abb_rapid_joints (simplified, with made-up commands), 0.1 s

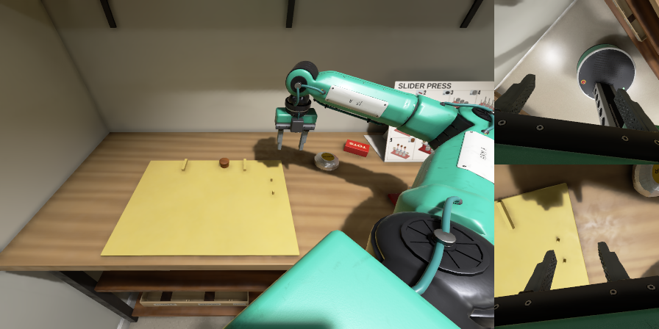R joints 77 84 -68 114 -87 99 -111, 458 -483 147, 1 0 -100, -63 -77 0, 58. L joints 6 121 22 127 132 -92 42, 350 351 328, 0 1 -100, 0 -100 -1, 110. Torso joints 619. Base. Head -37 42. Camera 120 -51 538, 59 -45 -67, -61 -80 0
T_ROB_R: MoveAbsJ [77.3,84.3,-67.5,114.2,-87.5,99.1,-110.9], v10, fine, tool0;
T_ROB_R: g_MoveTo 57.6;
T_ROB_L: MoveAbsJ [6.4,121.1,22.2,127.1,131.6,-91.9,42.3], v10, fine, tool0;
T_ROB_L: g_MoveTo 110.0;
Set_torso [619.2];
Set_base [0.0,0.0,0.0];
Set_head [-37.3,41.6];

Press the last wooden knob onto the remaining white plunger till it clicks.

T_ROB_R: MoveAbsJ [80.4,76.8,-72.0,110.5,-89.2,98.1,-111.2], v400, fine, tool0;
T_ROB_L: MoveAbsJ [6.5,121.1,22.2,127.1,131.7,-91.9,42.3], v10, fine, tool0;
Set_base [-0.1,0.0,0.0];
Set_head [-37.1,41.6];
